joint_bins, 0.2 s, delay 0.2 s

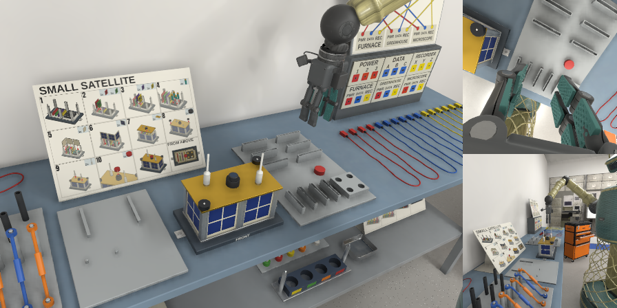R joints 152 40 19 122 -58 -54 61, 608 -290 1049, 1 1 -100, -31 -95 -1, 48. Torso joints 657. Camera 333 580 1518, 42 -70 -57, -82 -56 9

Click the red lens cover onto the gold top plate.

130 138 115 129 117 131 119 109 128
